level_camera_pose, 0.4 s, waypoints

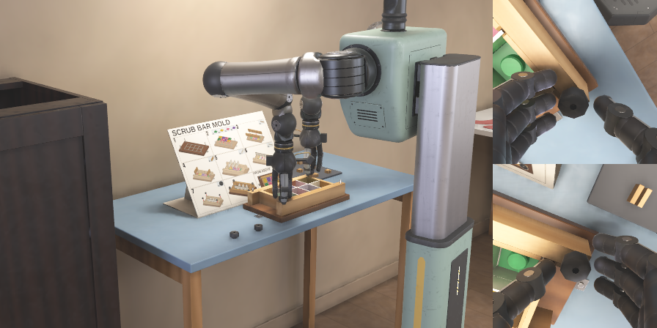R 221 717 2364, 1 100 0, 35 0 93, 35, tips 0 -27 145, 23 24 146, 0 25 147, -23 25 146. L 111 718 2074, 0 100 1, 3 1 -100, 34, tips 0 27 145, 23 -25 147, 0 -25 147, -23 -24 146. Base. Camera 1638, 0 28 96, 100 1 0
R555679841501600500535500593035t500500500i500500500m500500500r500500500 L528679769500600501503501400034t500500500i500500500m500500500r500500500 B500500500

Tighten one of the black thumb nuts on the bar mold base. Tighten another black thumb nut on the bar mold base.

R555679841501600501506499600035t500501500m500500499 L528679768500600500531500405034i500500499
